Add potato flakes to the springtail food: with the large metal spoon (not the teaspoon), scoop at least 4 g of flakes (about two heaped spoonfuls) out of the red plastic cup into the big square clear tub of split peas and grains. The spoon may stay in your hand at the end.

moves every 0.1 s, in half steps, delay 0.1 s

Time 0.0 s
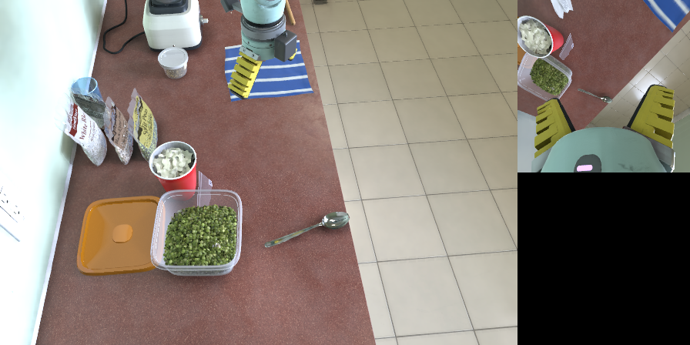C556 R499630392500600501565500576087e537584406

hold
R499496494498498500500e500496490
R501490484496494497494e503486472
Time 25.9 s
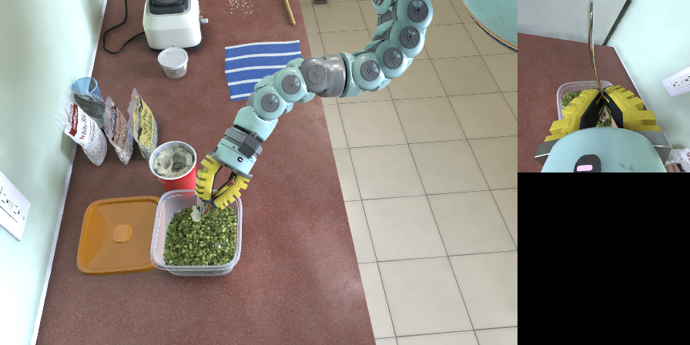C556 R476654343450546426419445520000e542632393

R477496506488500465500
R476496508488500465500
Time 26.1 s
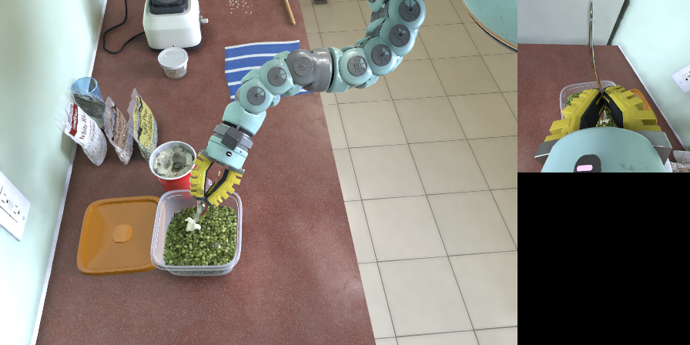C556 R473654344457549424412458522000e536630394

R476498508487500467500
R478496508489500470500
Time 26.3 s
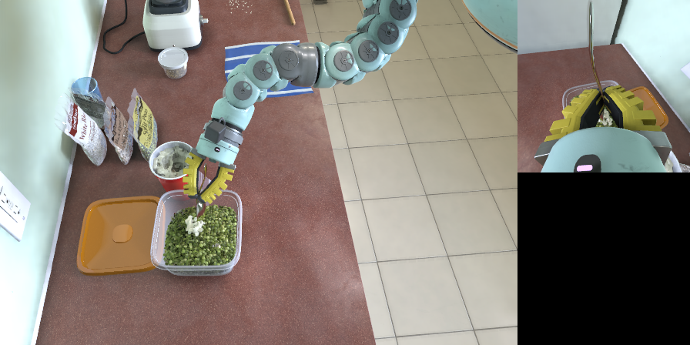C556 R471654345463550422408471525000e531629396

R484490511494502479500
R492482513497504491500
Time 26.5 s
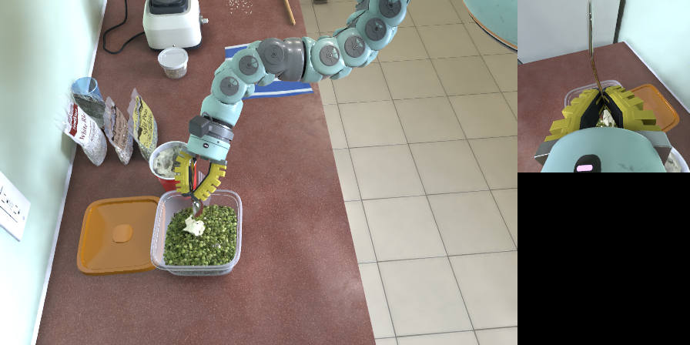C556 R468653346469551420405482526000e525628398

R498470514503508509500
R506462513509512520500
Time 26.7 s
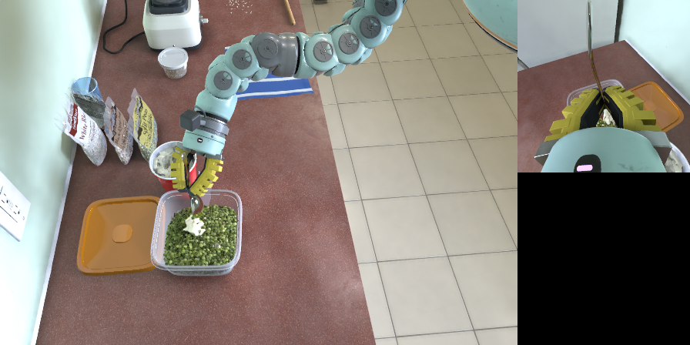C556 R467652347470551420405487528000e524627399

R510464514514514527500
R507468517515516529500
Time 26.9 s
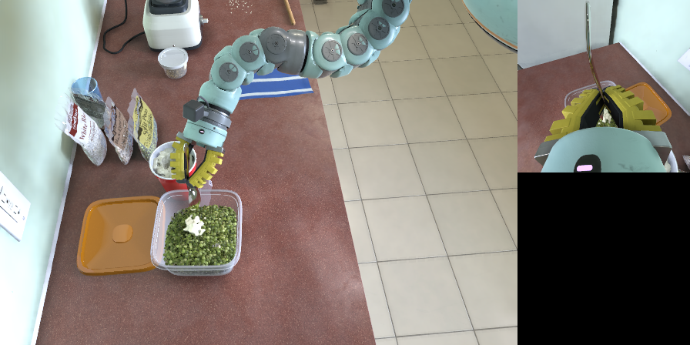C556 R468647349463551422407479531000e528625396

R502478525515516531500
R499494532517514531500
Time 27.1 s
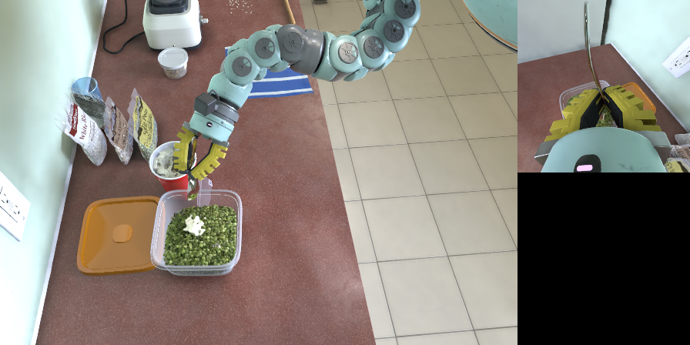C556 R469643351453551428412468535000e534625394

R494508537519514532500
R489514541519516532500
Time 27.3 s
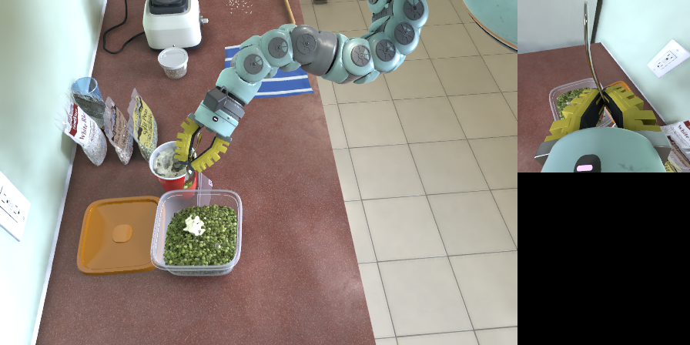C556 R469642354444549433418456537000e538626393

R487518540519514530500
R488518536518514525500
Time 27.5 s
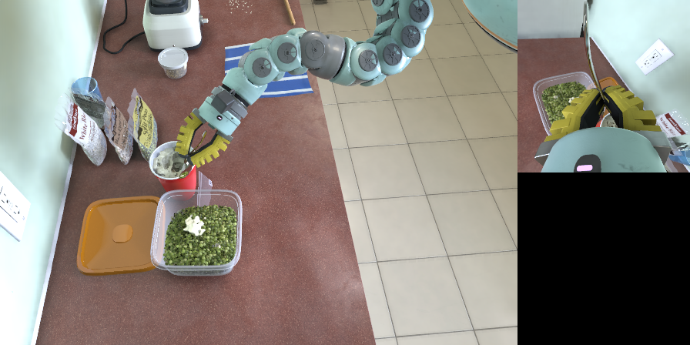C556 R467644360433545441428442538000e543631395

R491514529513510518500
R495510519510506514500
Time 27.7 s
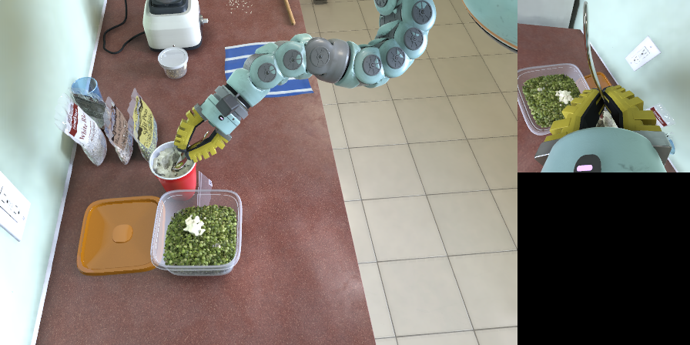C556 R466645363428543446433435537000e544632396

R496504511
R500502502502502502500
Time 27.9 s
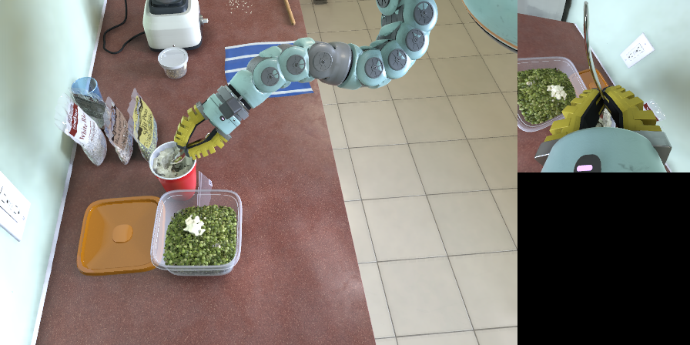C556 R465646365424541450438431536000e545634397

hold
hold
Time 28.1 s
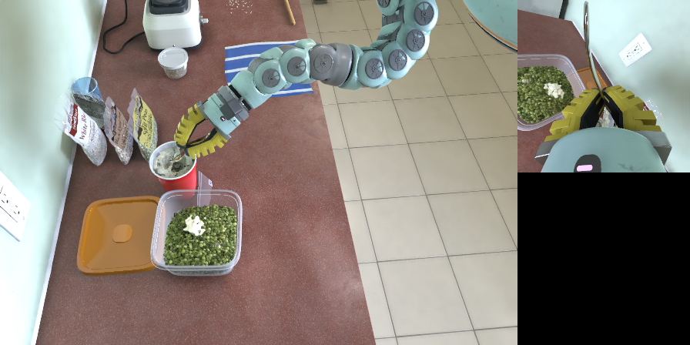C556 R465647365423541450439430536000e546634397

R496506501498500498500
R491516503495500493500
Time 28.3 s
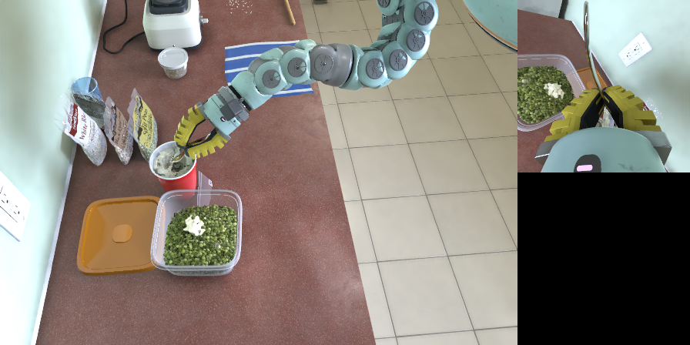C556 R465647365423541451439430536000e546634397

R489524506492500490500e485502504
R486528508490500488500
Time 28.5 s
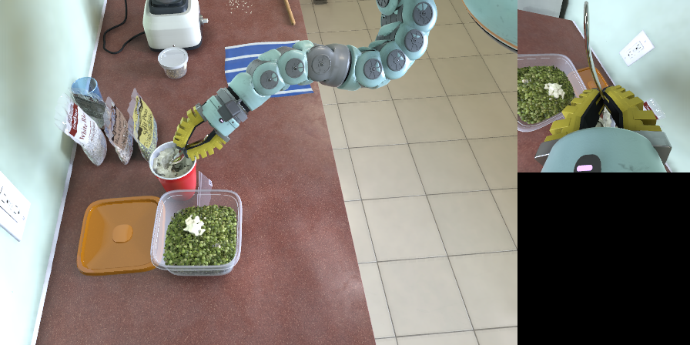C556 R464649366424542450437432537000e544635398

R486532508492500488500
R489532506492500488500
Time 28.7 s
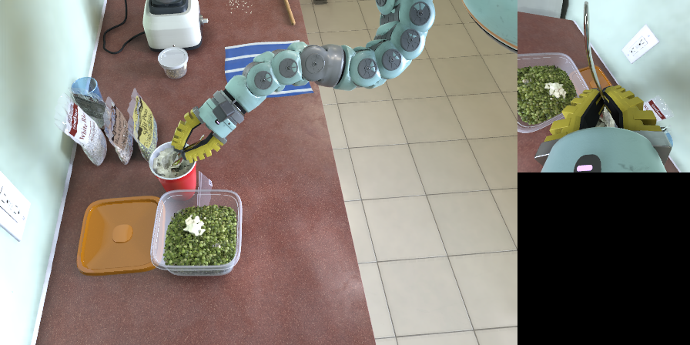C556 R463652366426543448434436540000e543635398

R490530508492500488500
R490530508492500490500
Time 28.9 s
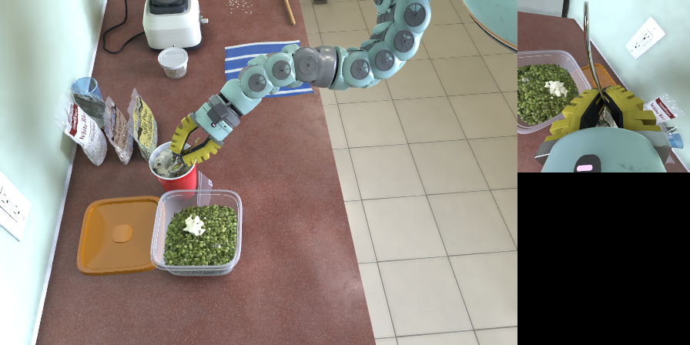C556 R461655367428545447432440542000e540636400

R490530508493500491500
R490528508493500491500
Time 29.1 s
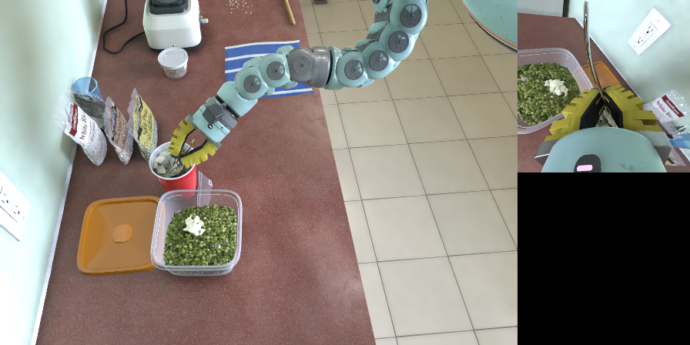C556 R460659368430546446430444544000e538637402

R488522508
R491518507
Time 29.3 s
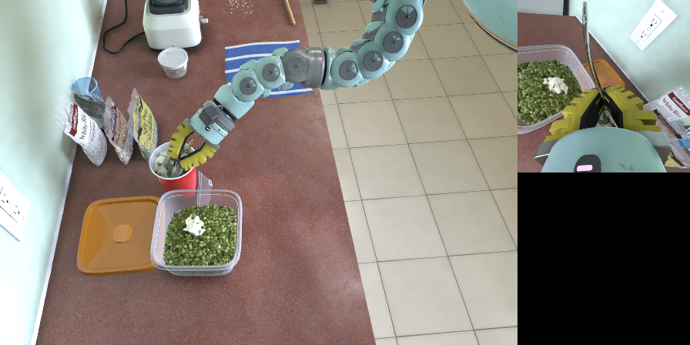C556 R459662369431547445428448545000e537639403

R493510507
R490504508503500505500
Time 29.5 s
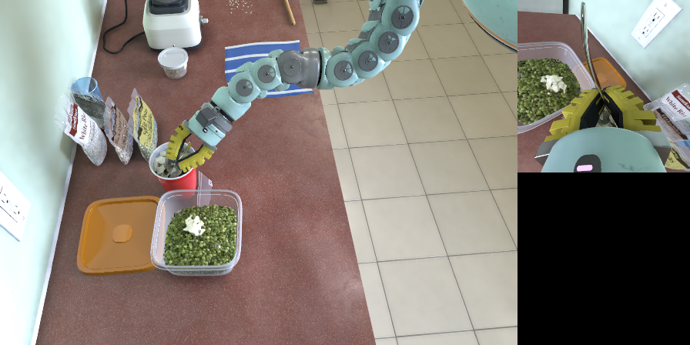C556 R458664370432547444427448545000e535639405

R491502507505500507500
R493500505505500507500
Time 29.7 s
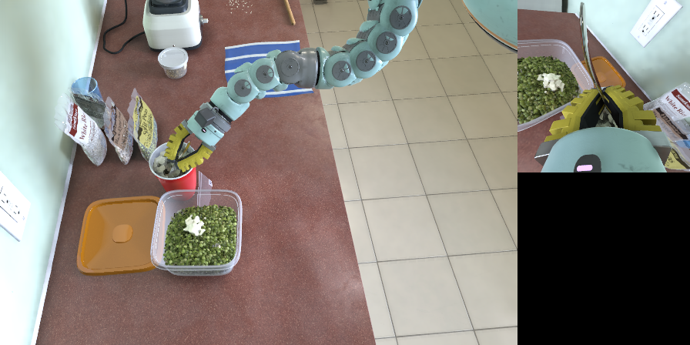C556 R457665371431547445428447545000e535640405

R497500504508500510500
R500498500512500514500
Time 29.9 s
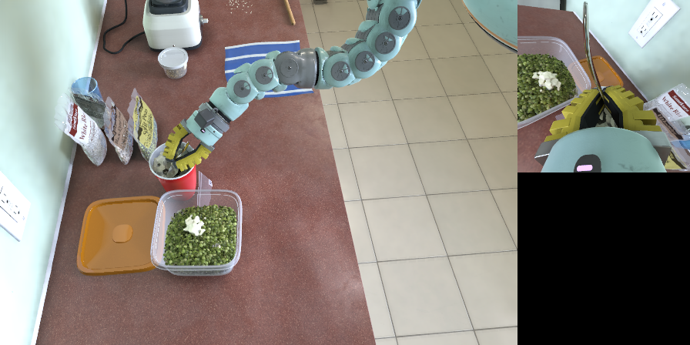C556 R456665371430546445429445544000e534640406

R505496495513500518500
R510494492517500521500
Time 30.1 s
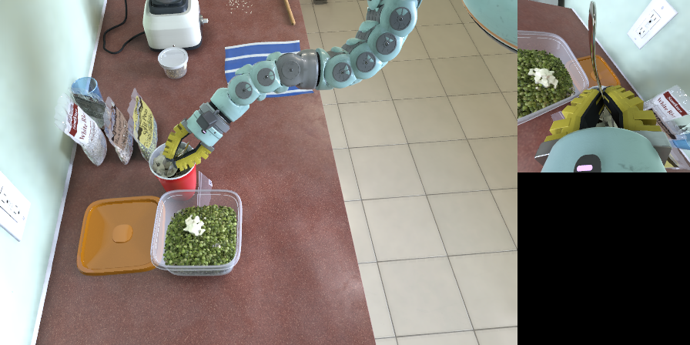C556 R456665371428545447432439541000e535641406

R514496490518500523500
R514496490518502525500
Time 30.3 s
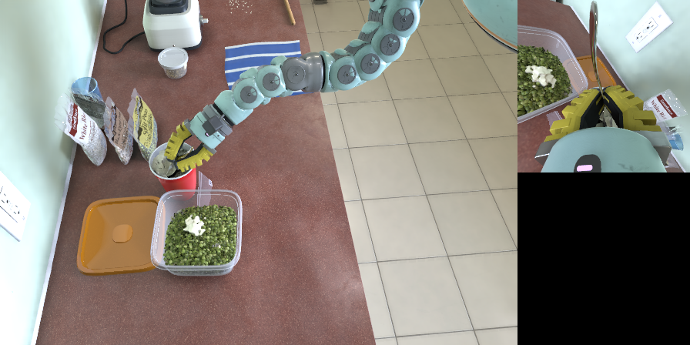C556 R457664370425542450437432537000e538642405

R516498491520502526500
R516498491520500528500
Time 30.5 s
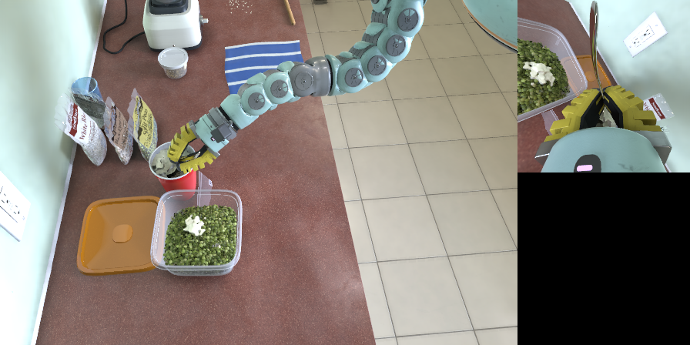C556 R459663369421538453444424532000e541643404

R514500490520500528500
R512502490520500528500
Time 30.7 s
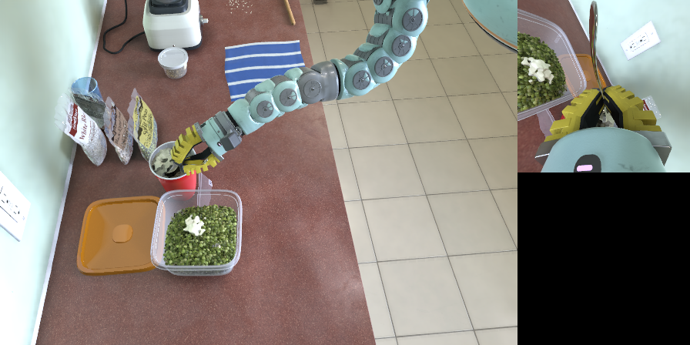C556 R460663368417534456452416526000e544644403

R512502490520500526500
R512502492520500526500
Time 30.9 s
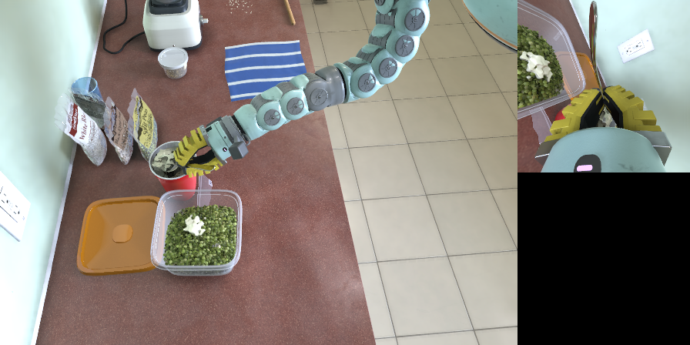C556 R462663367414528458461410520000e546645403

R510500492522500528500
R510500492522500528500
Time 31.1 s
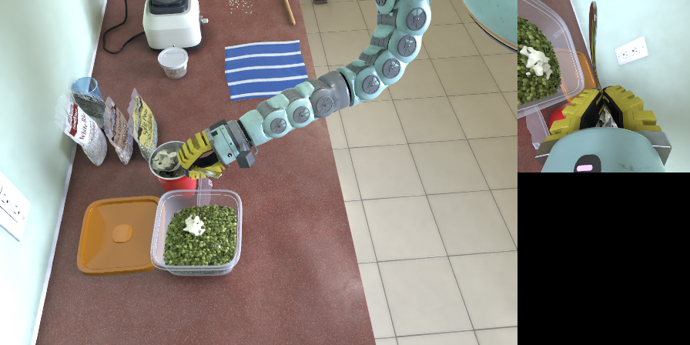C556 R463664366411523460470406513000e548646402

R509500493518500525500
R507494495516500523500
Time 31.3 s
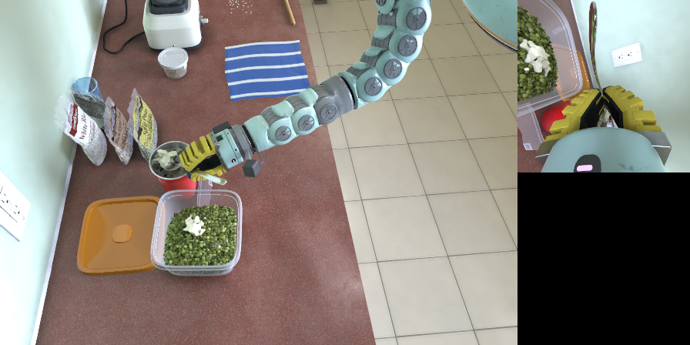C556 R464664365409517462480402504000e549646401

R505488497513500518500
R502482498510500514500
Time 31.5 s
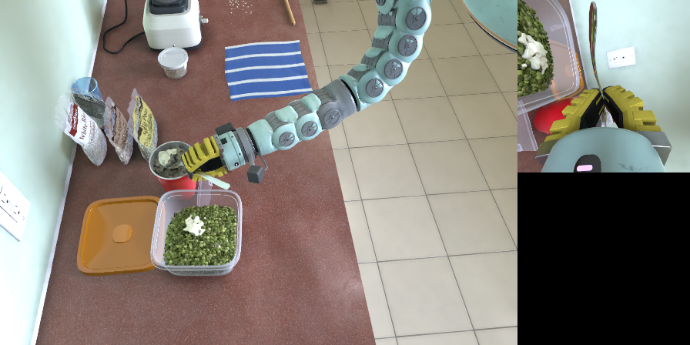C556 R465663365408511463489401498000e550647401

R500484500507500507500
R500488498503500505500
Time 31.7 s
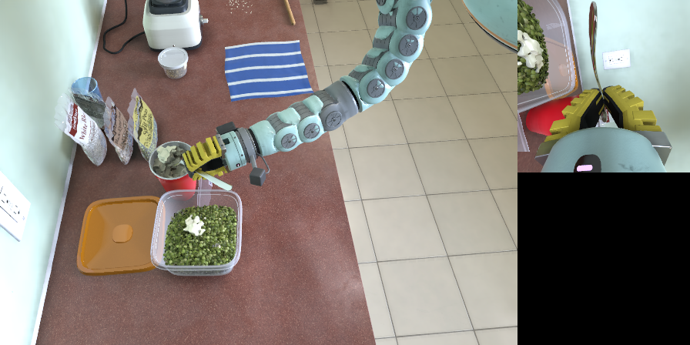C556 R465661365407508463494400494000e550647401

hold
hold
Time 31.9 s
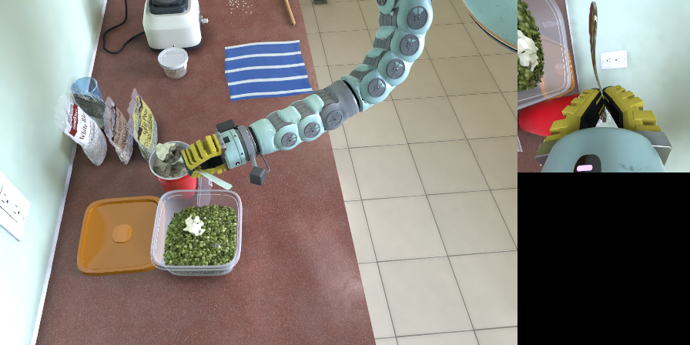C556 R465660364407507463496400493000e551646400

hold
hold
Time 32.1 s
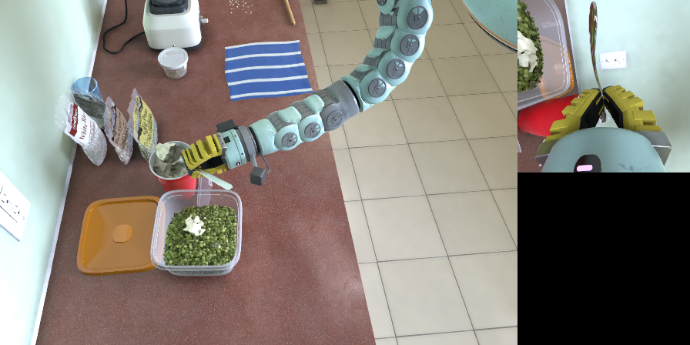C556 R465660364407506463496400493000e551646400

hold
R508500491500496500500
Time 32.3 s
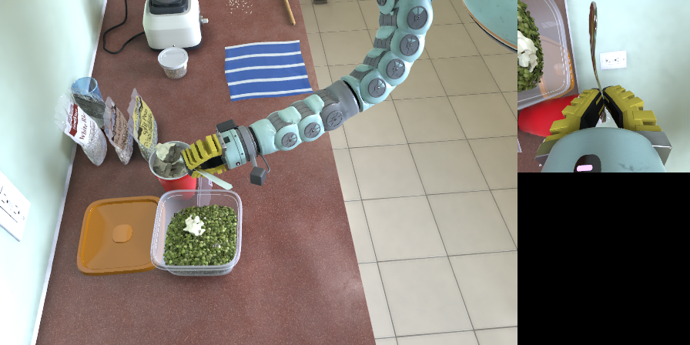C556 R465660364407506463496400493000e551646400

R517500483498494498500
R527500472497492495500
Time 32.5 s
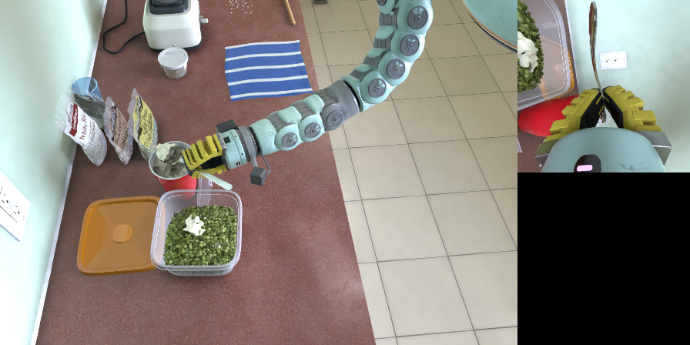C556 R466660364408506462496400493000e551646401

R535500463497488495500
R540500456497486493500
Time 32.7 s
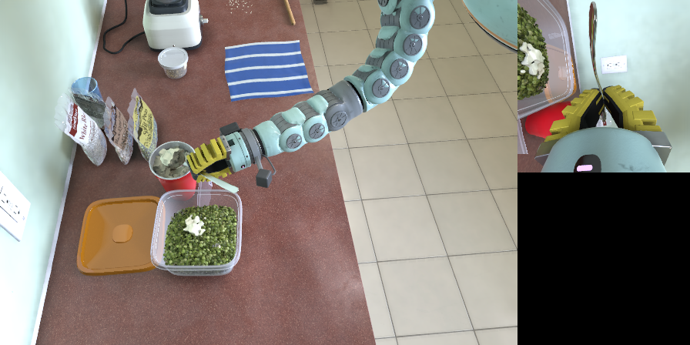C556 R468660361409508459494400494000e553646400

R542498455495486493500
R542498455495486493500
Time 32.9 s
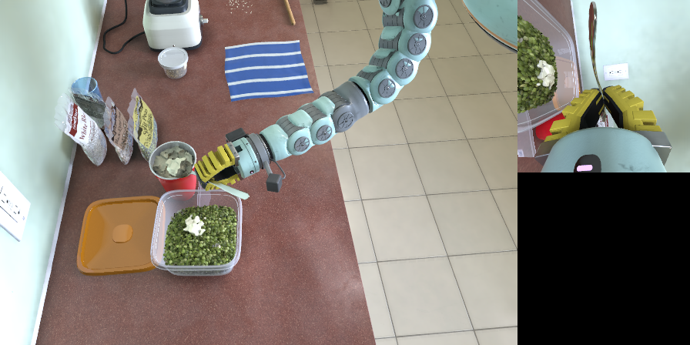C556 R473660356411509455492400495000e555646399

R543500453495484493500
R543500453495484493500
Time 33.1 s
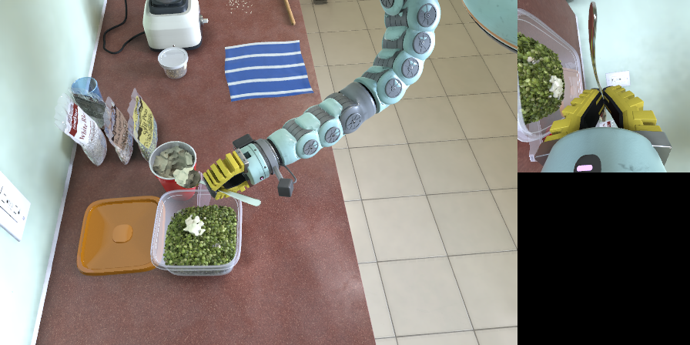C556 R477660351414511450490401496000e557645399

R540500454497484493500
R538500456497486491500
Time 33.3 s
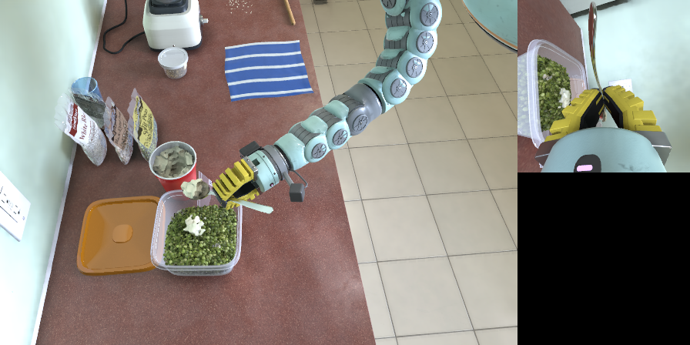C556 R482660346418512445488401497000e559645398

R535498459496488489500
R525496470493490485500
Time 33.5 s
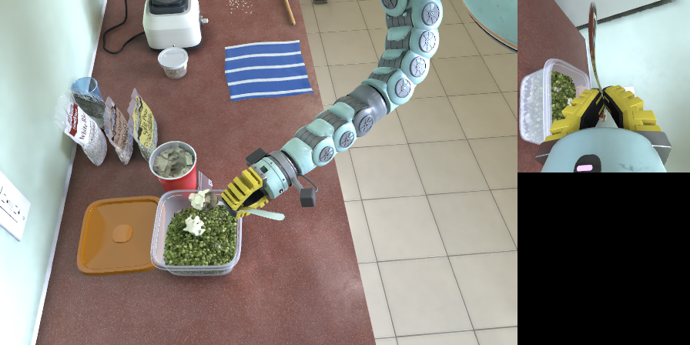C556 R486660341421514440485401497000e560645397

R511494482492492478500
R497490491491494472500
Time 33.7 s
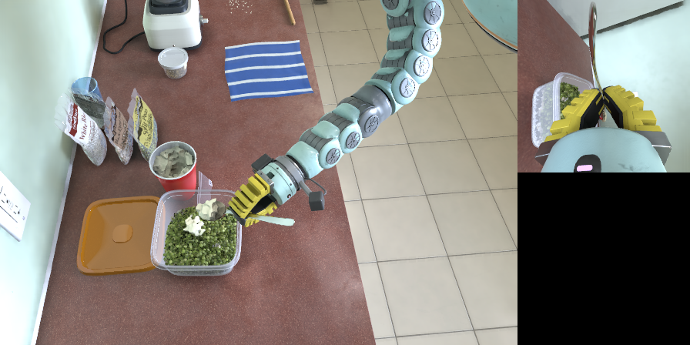C556 R489659337424517437479402499000e561644396

R488488498489498468500e487484492
R483490503488500465500e486480489
